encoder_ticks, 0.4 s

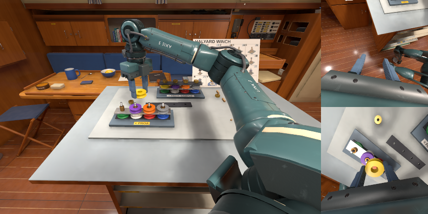R joints 104 48 -85 82 -82 107 26, 507 -295 130, -1 0 -100, 17 -98 0, 49. L joints 128 77 -106 108 -55 78 -35, 419 279 173, 22 -54 -81, -93 -37 0, 50. Torso joints 252. Base. Head -40 33. Camera 97 -57 369, 64 -54 -55, -64 -77 0
3229,2596,1081,2987,1110,3264,2342,49,3501,2927,846,3279,1425,2935,1651,50,252,0,0,2048,1593,2428

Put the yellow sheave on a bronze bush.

3235,2464,1041,2889,1123,3218,2403,39,3501,2928,846,3280,1425,2934,1651,50,252,0,0,2048,1593,2428
